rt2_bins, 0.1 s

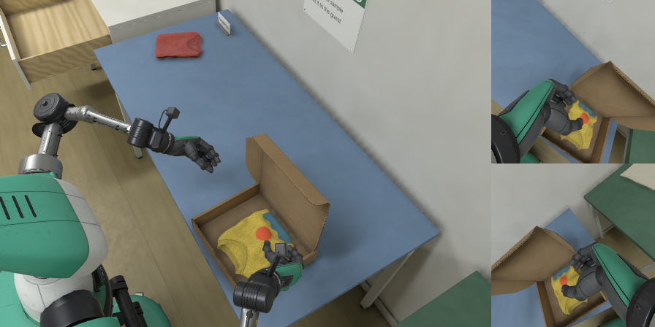R 541 -180 286, 28 81 -51, 74 -52 -42, 44, tips 15 14 124, 21 73 125, 4 74 125, -13 74 121, -28 75 109. L 515 132 285, 39 -76 -51, -65 -63 43, 37, tips 15 -21 124, 21 -73 125, 4 -74 125, -12 -74 121, -28 -76 109. Base. Camera 245 -504 1194, 31 52 -80, 87 -50 1

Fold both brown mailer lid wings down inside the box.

0 138 125 131 117 126 123 162 128 126 128 128 125 128 128 128 128 128 128 128 128 128 128 137 133 131 139 127 132 164 128 132 129 128 126 129 128 128 129 127 127 128 128 128 128 128 128 128
